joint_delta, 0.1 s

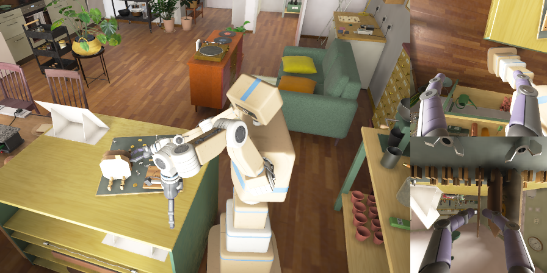R joints 48 11 -53 55 10 -28 -45, 707 -168 110, 93 10 -35, -10 99 0, 14, tips 0 -16 146, 0 14 147. L joints 158 1 125 78 84 72 -58, 339 426 442, 0 0 -100, 0 -100 0, 126, tips 0 75 146, 0 -74 147. Torso joints 575. Base. Camera 196 1024 1241, 4 -78 -63, -100 -4 -1

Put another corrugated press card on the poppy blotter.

R500500500500500499500498t500503500i500497500 L500501501499500501501500 B500500500
